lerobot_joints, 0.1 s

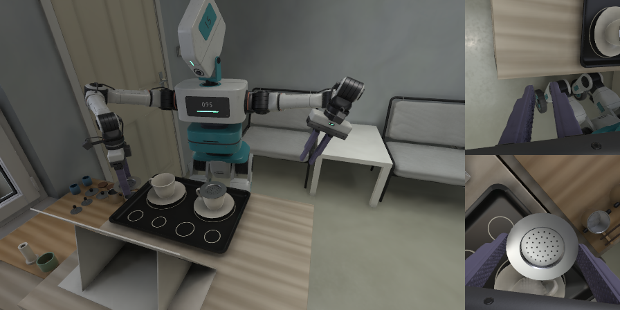R joints 113 47 -111 97 -75 84 -74, 482 -254 883, 0 0 -100, -87 -50 0, 103. L joints 123 77 -100 86 -64 108 17, 401 427 1004, 0 -34 -94, 0 -94 34, 24. Torso joints 263. Base. Camera 1139 301 1438, -85 -16 -50, -17 98 -3
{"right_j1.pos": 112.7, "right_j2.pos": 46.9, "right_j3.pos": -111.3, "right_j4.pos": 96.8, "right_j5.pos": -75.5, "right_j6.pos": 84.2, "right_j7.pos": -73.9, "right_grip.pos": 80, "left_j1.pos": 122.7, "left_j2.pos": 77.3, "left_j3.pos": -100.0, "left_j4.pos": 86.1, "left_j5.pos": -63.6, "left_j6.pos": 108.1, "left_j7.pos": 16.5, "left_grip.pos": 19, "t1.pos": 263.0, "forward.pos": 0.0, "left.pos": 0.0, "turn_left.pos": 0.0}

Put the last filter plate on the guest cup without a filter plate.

{"right_j1.pos": 115.3, "right_j2.pos": 43.2, "right_j3.pos": -109.9, "right_j4.pos": 100.1, "right_j5.pos": -72.5, "right_j6.pos": 84.7, "right_j7.pos": -71.1, "right_grip.pos": 72, "left_j1.pos": 122.7, "left_j2.pos": 77.4, "left_j3.pos": -100.1, "left_j4.pos": 86.2, "left_j5.pos": -63.6, "left_j6.pos": 108.0, "left_j7.pos": 16.5, "left_grip.pos": 19, "t1.pos": 263.5, "forward.pos": -0.1, "left.pos": 0.0, "turn_left.pos": 0.0}
